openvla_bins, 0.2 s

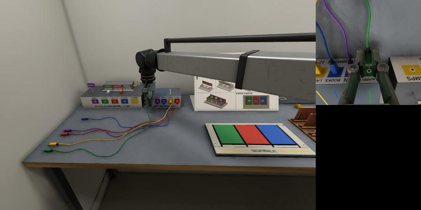R -40 -10 758, 4 83 56, -100 1 6, 11. Base. Camera 421, -3 -87 -49

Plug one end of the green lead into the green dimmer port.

128 127 130 128 128 128 0 128 128 128
